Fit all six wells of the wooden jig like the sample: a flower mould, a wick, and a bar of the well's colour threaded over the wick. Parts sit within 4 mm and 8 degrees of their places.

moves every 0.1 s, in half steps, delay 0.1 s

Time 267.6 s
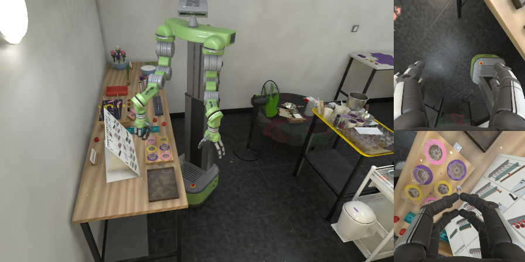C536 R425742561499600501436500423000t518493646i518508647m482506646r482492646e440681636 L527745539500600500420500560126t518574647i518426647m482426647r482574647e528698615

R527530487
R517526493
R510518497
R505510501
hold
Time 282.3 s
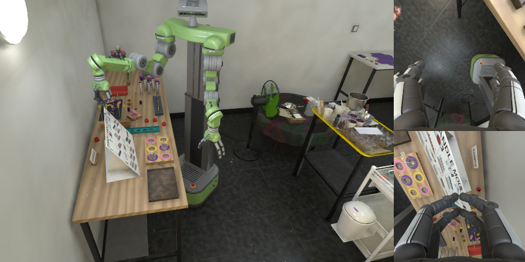C536 R370692577500600501400500502000t518492647i518508646m482507646r482493646e412648640 L527745539500600500420500560126t518574647i518426647m482426647r482574647e528698615

R576540436499498498500
R577550442
R578552446
R582554453
R586554460
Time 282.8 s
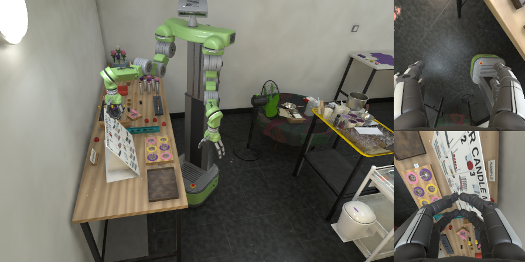C536 R391705561500600501400500501000t518492647i518508646m482507646r482493646e421654631 L527745539500600500420500560126t518574647i518426647m482426647r482574647e528698615

R587552467
R589552470
R591554478498498501500
R593552486
R596554494
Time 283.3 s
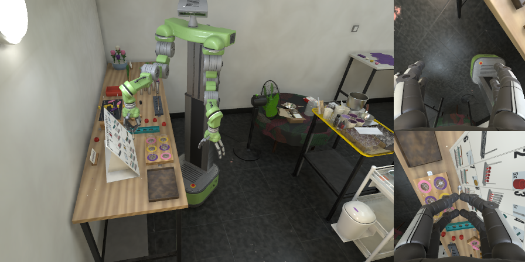C536 R416720553499600501400499500000t518492647i518508646m482507646r482493646e434662628 L527745539500600500420500560126t518574647i518426647m482426647r482574647e528698615

R594552499
R595554508
R592552516
R588550526
R580546528
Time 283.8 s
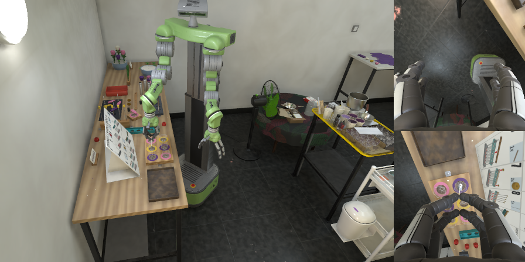C536 R441735555499600500400499500000t518492647i518508646m482507646r482493646e446671633 L527745539500600500420500560126t518574647i518426647m482426647r482574647e528697615

R570544529
R556540530
R543536526
R530532520
R517526513
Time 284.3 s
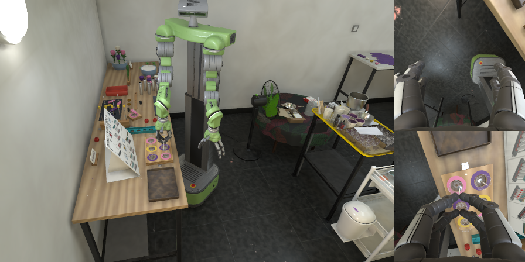C536 R455746562499600500400499500000t518492647i518508646m482507646r482493646e452678639 L527745539500600500420500560126t518574647i518426647m482426647r482574647e528697615

R510520510
R503510505
Re499560503
R499498503
Re499560503
Re499558503
hold
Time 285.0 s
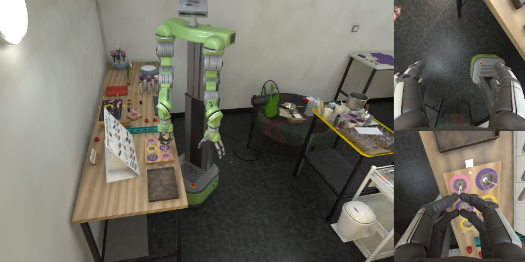C536 R457749563500600500400500500000t518492647i518508646m482507646r482493646e453680640 L527745539500600500420500560126t518574647i518426647m482426647r482574647e528697615

R498498504
R497498506
hold
hold
hold
R499508503
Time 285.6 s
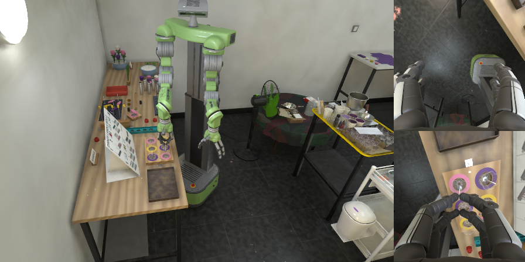C536 R456749563500600500400500500000t518492647i518508646m482507646r482493646e452680640 L527745539500600500420500560126t518574647i518426647m482426647r482574647e528697615

R499518503
R499528503
R499534503
R499534505
R499530505
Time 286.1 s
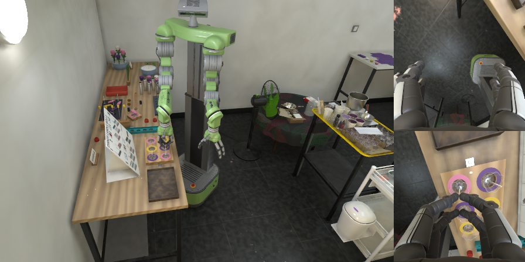C536 R456756563500600501400500500000t518492647i518508646m482507646r482493646e452683639 L527745539500600500420500560126t518574647i518426647m482426647r482574647e528697615

R500524504
R501516502
R499508503
hold
R499498503
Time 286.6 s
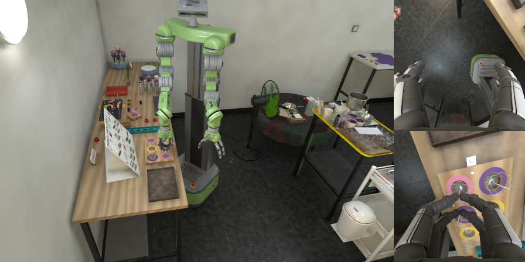C536 R456761563500600501400500500000t518492647i518508646m482507646r482493646e452685639 L527745539500600500420500560126t518574647i518426647m482426647r482574647e528697615

hold
hold
R501498502
hold
hold
hold
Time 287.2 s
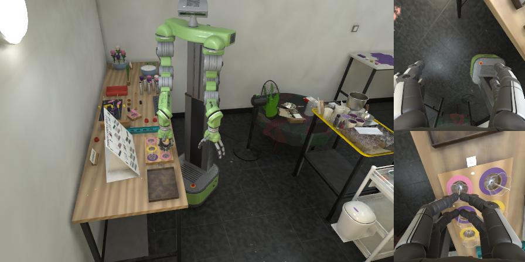C536 R456761563500600501400500500000t518492647i518508646m482507646r482493646e453685639 L527745539500600500420500560126t518574647i518426647m482426647r482574647e528697615

hold
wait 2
Rt500501500i500499500
Rt500499500i500499500m500499500r500501500
Ri500501500m500501500r500499500
Rt500498500i500502500m500502500r500498500
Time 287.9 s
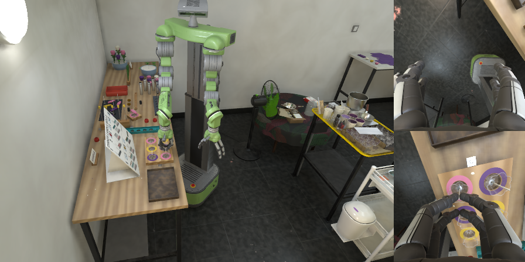C536 R456760563500600500400500500001t518492647i518508647m482508646r482493646e453685639 L527745539500600500420500560126t518574647i518426647m482426647r482574647e528697615

Rt500498500i500503500m500503500r500497500
Rt500497500i500503500m500504500r500496500
Rt500494500i500506500m500506500r500494500
hold
hold
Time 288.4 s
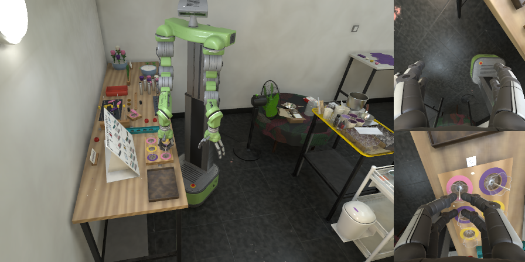C536 R456760563500600501400500500010t518486647i518513647m482513646r482488646e453685639 L527745539500600500420500560126t518574647i518426647m482426647r482574647e528697615

Rr500498501
hold
hold
R499486503
R499470503
R494454506
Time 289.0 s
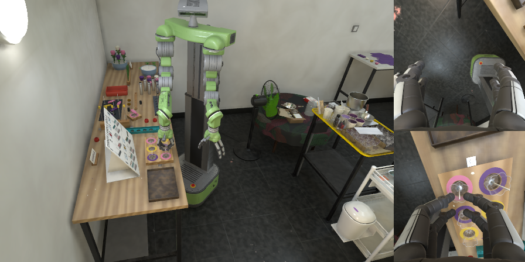C536 R456759563500600500400500500015t518484647i518515647m482515646r482485647e452684639 L527745539500600500420500560126t518574647i518426647m482426647r482574647e528697615

R486446512
R468448521
R449456531
R428464543
R417466552
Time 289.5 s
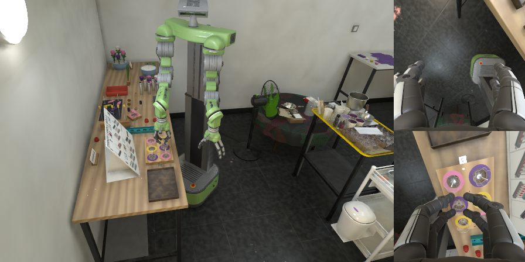C536 R448746568500600500400500500015t518484647i518515647m482515646r482485647e448680646 L527745539500600500420500560126t518574647i518426647m482426647r482574647e528697615

R411468558
R412468559
R413468561
R413468561
R416468562
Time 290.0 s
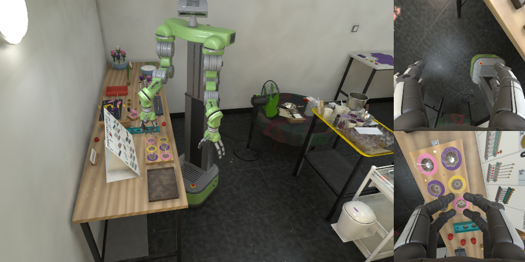C536 R424737582500600500400500500015t518484647i518515647m482515646r482485647e440679659 L527745539500600500420500560126t518574647i518426647m482426647r482574647e528697615

R415468565
R415468565
R416470566
R419470567502502499500
R420470569
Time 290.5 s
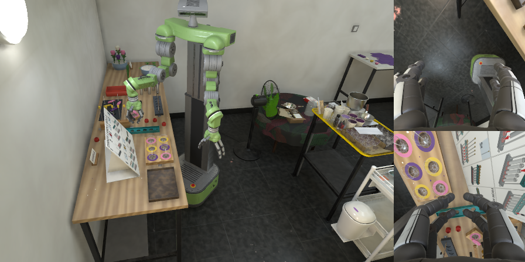C536 R401729599500600500400500500015t518484647i518515647m482515646r482485647e434682668 L527745539500600500420500560126t518574647i518426647m482426647r482574647e528697615

R421468571
R422470572501500502500
R423476574
R424482576
R425490578
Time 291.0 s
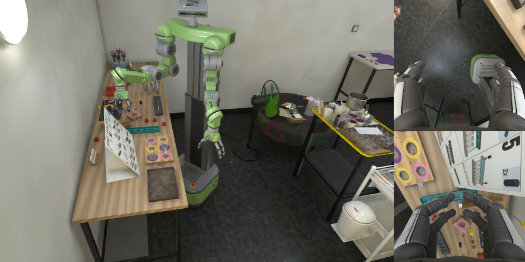C536 R380722618500600500400500501015t518484647i518515647m482515646r482485647e428682674 L527745539500600500420500560126t518574647i518426647m482426647r482574647e528697615

R427496581501502502500
R429498585
R431498585
R435500588
R438504589
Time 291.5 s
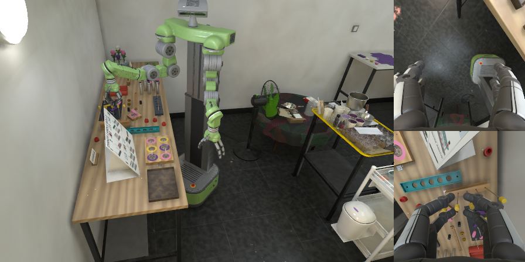C536 R360721639500600500400500502015t518484647i518515647m482515646r482485647e421683680 L527745539500600500420500560126t518574647i518426647m482426647r482574647e528697615

R441512591
R446522591
R451532592503502501500
R458538591
R461540594
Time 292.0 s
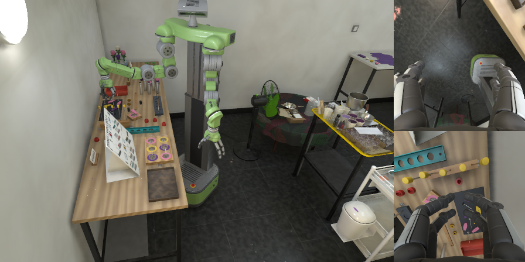C536 R345727663501600500400501503015t518484647i518515647m482515646r482485647e414687686 L526745539500600500420500560126t518574647i518426647m482426647r482574647e528697615

R467542595
R470542597
R475540597
R480540599
R485540598
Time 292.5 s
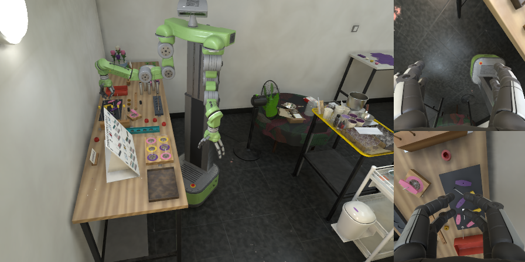C536 R336738689501600500400501503015t518484647i518515647m482515646r482485647e410695695 L526745539500600500420500560126t518574647i518426647m482426647r482574647e528697615

R491538593
R495534588501502502500
R499532579
R503528565
R505526550
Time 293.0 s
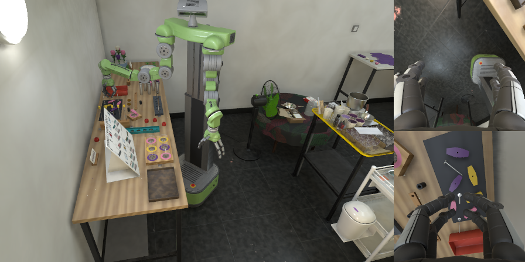C536 R333748713500600500400500503015t518484647i518515647m482515646r482485647e408700703 L526745539500600500420500560126t518574647i518426647m482426647r482574647e528697615

R504524539
R503522526
R504516516
R502508508
hold
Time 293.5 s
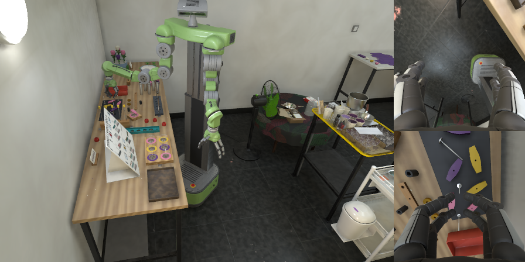C536 R334754721500600500400500503015t518484647i518515647m482515646r482485647e408702705 L526745539500600500420500560126t518574647i518426647m482426647r482574647e528698615

hold
hold
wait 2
R503498498
R505498497
hold
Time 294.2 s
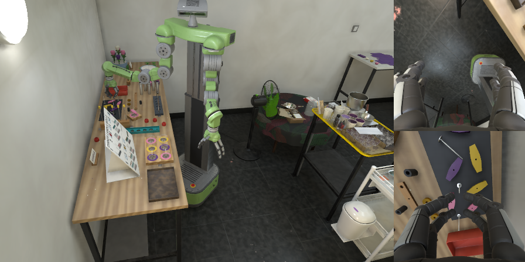C536 R334754720500600501400500503015t518484647i518515647m482515646r482485647e409702705 L526745539500600500420500560126t518574647i518426647m482426647r482574647e528698615

hold
hold
R501508502
R501518502
R501526502
R503530501
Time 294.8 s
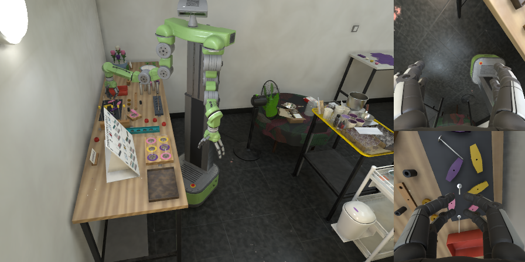C536 R334757720500600501400500504015t518484647i518515647m482515646r482485647e409703705 L526745539500600500420500560126t518574647i518426647m482426647r482574647e528698615

R503526501
R503518501
hold
R503502501
hold
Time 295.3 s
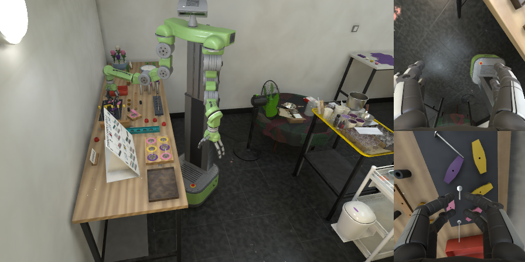C536 R334762720500600501400500504015t518484647i518515647m482515646r482485647e409705705 L526745539500600500420500560126t518574647i518426647m482426647r482574647e528697615

hold
hold
R501498502t500506500i500495500m500496501r500506500
R499496503
Rt500506500i500495500m500495500r500506499
Rt500506500i500494500m500494500r500507500
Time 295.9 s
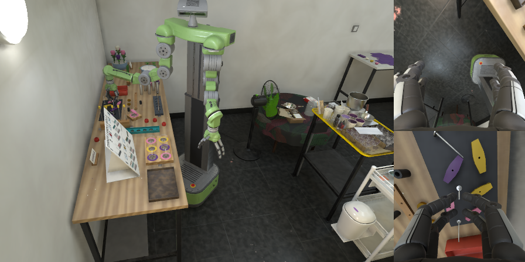C536 R333762721500600501400500504005t518490647i518511647m482511647r482490647e409705705 L526745539500600500420500560126t518574647i518426647m482426647r482574647e528698615

Rt500506500i500495500m500494500r500506500
Ri500494500m500494500
Rt500502499i500497499m500498499r500502499
Ri500497498r500502498
Rm500499498
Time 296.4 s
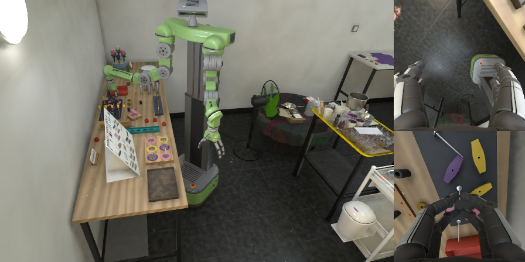C536 R333762721500600501400500504000t518493647i518508647m482508647r482494647e409705705 L526745539500600500420500560126t518574647i518426647m482426647r482574647e528698615

hold
hold
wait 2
R503486501
R503470501
R503454501
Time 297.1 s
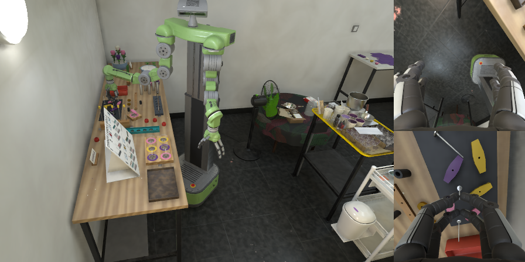C536 R333760721500600501400500503000t518493647i518508647m482508646r482494646e409704705 L526745539500600500420500560126t518574647i518426647m482426647r482574647e528698615

R501440497
R500430488
R501428474
R501436449
R500444427
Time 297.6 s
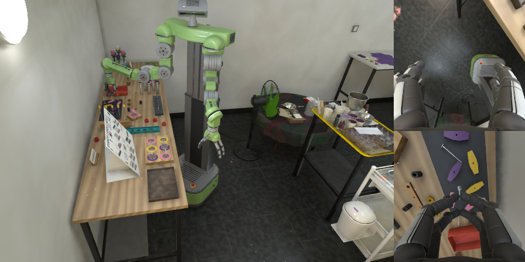C536 R333744716500600501400499504000t518493647i518508647m482508646r482494646e408696703 L526745539500600500420500560126t518574647i518426647m482426647r482574647e528698615

R501450412e494474469
R499450406e493474467 Le500500500
R498450404497498499500
R500450403
R500450403
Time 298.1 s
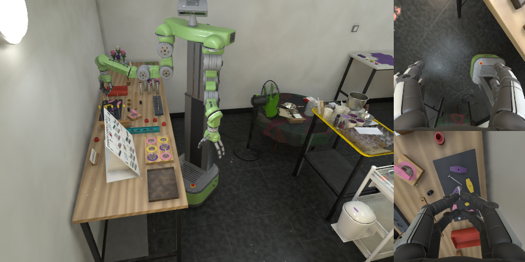C536 R333730692500600501400500503000t518493647i518508647m482508646r482494646e407688694 L526745539500600500420500560126t518574647i518426647m482426647r482574647e528698615

R500448403
R503450404
R506450405
R508450405
R510450404
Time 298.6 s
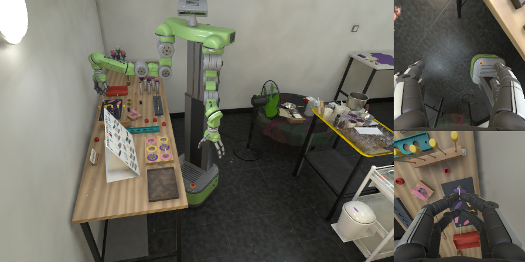C536 R333717665500600501400500503000t518493647i518508647m482508646r482494646e404676683 L526745539500600500420500560126t518574647i518426647m482426647r482574647e528698615

R514450404
R519452404500498500500
R522452405
R524454405e494470453
R530456407
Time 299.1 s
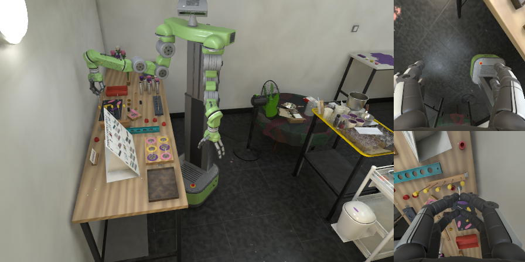C536 R338704639500600501400500502000t518493647i518508647m482508646r482494646e403664671 L526745539500600500420500560126t518574647i518426647m482426647r482574647e528698615

R535456408e500474452
R541456410
R545460410e506472450
R552466413498498501500
R557474414
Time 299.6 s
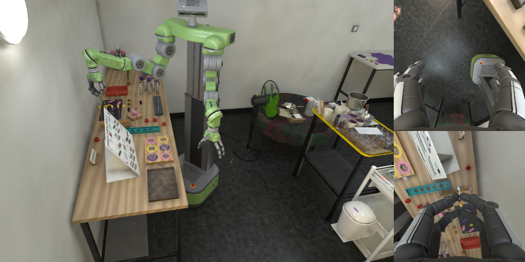C536 R348693614500600501400500502000t518493647i518508647m482508646r482494646e405656658 L526745539500600500420500560126t518574647i518426647m482426647r482574647e528698615

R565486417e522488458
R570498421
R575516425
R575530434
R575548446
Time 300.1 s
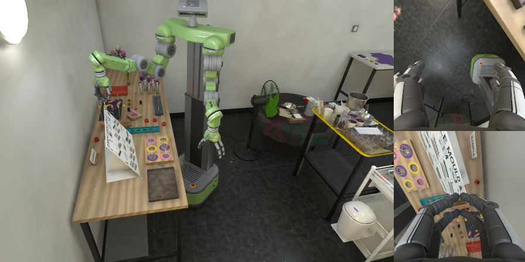C536 R367693591499600501400499501000t518493647i518508647m482508646r482494646e413656648 L527745539500600500420500560126t518574647i518426647m482426647r482574647e528698615

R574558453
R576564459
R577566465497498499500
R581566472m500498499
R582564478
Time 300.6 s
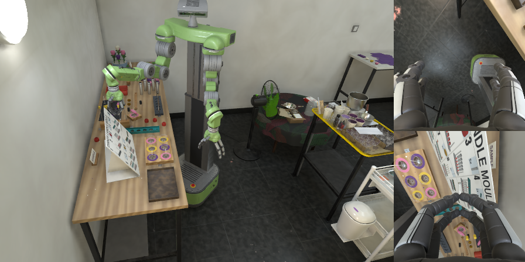C536 R387710579499600501400499500000t518494647i518508646m482508646r482494646e424668646 L527745539500600500420500560126t518574647i518426647m482426647r482574647e528698615

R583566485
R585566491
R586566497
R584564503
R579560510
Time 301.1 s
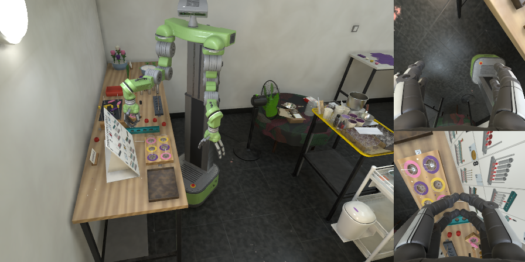C536 R410728576499600500400499500000t518494647i518508646m482508646r482494646e435679649 L527745539500600500420500560126t518574647i518426647m482426647r482574647e528698615

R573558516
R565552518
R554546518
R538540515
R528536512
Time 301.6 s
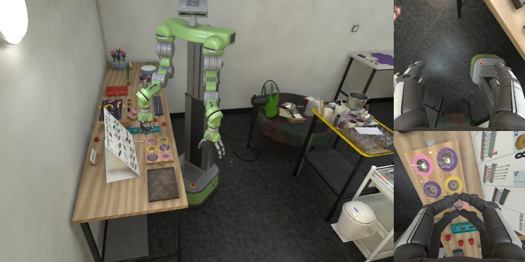C536 R428742579499600500400499500000t518494647i518508646m482508646r482494646e442687655 L527745539500600500420500560126t518574647i518426647m482426647r482574647e528698615

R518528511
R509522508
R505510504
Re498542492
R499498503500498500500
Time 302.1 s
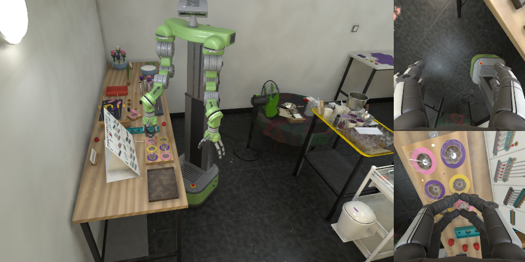C536 R432748581500600500400500500000t518494647i518508646m482508646r482494646e443689657 L527745539500600500420500560126t518574647i518426647m482426647r482574647e528698615

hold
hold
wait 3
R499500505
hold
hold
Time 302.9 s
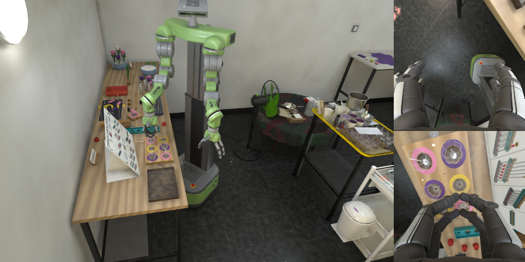C536 R431749581500600500400500499000t518494647i518508646m482508646r482494646e443690657 L527745539500600500420500560126t518574647i518426647m482426647r482574647e528698615

R499498503
hold
R493494504t500500499r500501499
R483486503t500497500i500502500m500502500r500497500
R470474503t500492500i500506500m500506500r500492500
R458464503t500492500i500508500m500508500r500491500
R444454507t500494500
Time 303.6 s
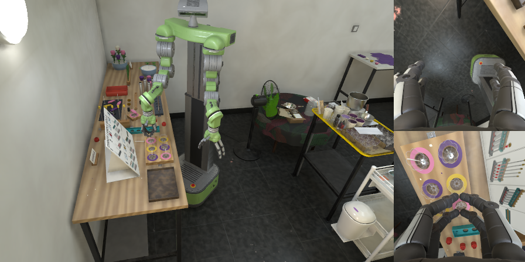C536 R427745581500600500400500499006t518489647i518511646m482511646r482490646e441687656 L527745539500600500420500560126t518574647i518426647m482426647r482574647e528698615

R432444509
R423436514500502500500
R416430518
R416430523
R417428529
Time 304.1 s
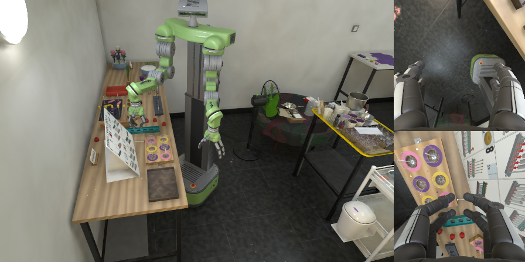C536 R407729583500600500400500500015t518485647i518516646m482516646r482484646e433678655 L527745539500600500420500560126t518574647i518426647m482426647r482574647e528698615

R420430534e464466498
R421428538e461472497
R420430541e461468499
R420434546e461466504 Le499498498
R422442554
